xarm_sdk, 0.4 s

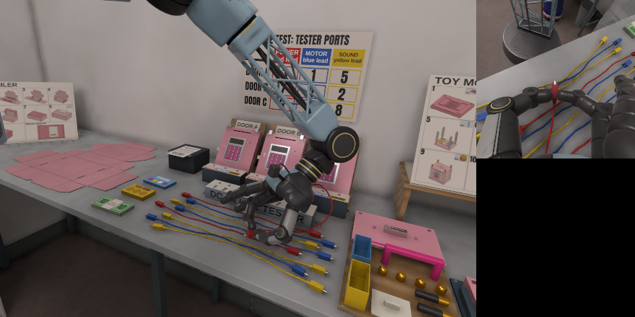R 564 301 35, -67 -5 -74, -22 97 13, 5, tips 0 -17 157, 30 111 167, 0 12 159, -30 112 167. Base. Camera 375 -188 402, 27 90 -34, 96 -27 5
arm.set_servo_cartesian([563.7, 300.9, 35.3, 170.0, -41.2, -160.6])
arm.set_gripper_position(29)
arm.move_thumb(0.0, -16.7, 157.0)
arm.move_index(30.3, 110.8, 167.5)
arm.move_middle(0.0, 11.9, 159.4)
arm.move_ring(-30.3, 111.9, 167.2)
base.move(0.0, 0.0, 0.0)

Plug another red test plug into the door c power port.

arm.set_servo_cartesian([563.9, 299.8, 38.8, 170.0, -41.4, -160.5])
arm.set_gripper_position(0)
arm.move_thumb(0.0, -3.0, 148.9)
arm.move_index(30.3, 98.0, 175.3)
arm.move_middle(0.0, -11.4, 143.6)
arm.move_ring(-30.3, 99.6, 174.5)
base.move(-0.1, 0.0, 0.0)
